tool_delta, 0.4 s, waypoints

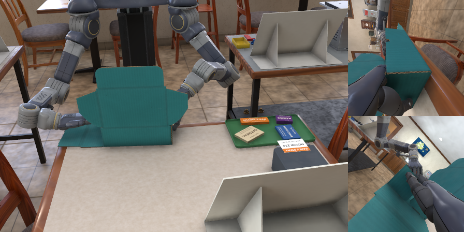R -296 674 1052, 57 82 -1, 81 -56 18, 29, tips 55 104 74, 27 143 97, 4 153 102, -18 145 97, -40 123 85. L -37 645 1046, -6 72 -69, 100 8 0, 12, tips 12 -33 124, 21 -59 124, 4 -62 125, -13 -60 121, -27 -60 109. Base. Camera 1428, -2 50 87, 100 4 0

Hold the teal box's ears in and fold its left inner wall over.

R502495508503503501497t501500501i505495506m500500500r500500500l498496504 L510501515501495502488t503495499i500500500m500500500r501501500l500500500 B500500500
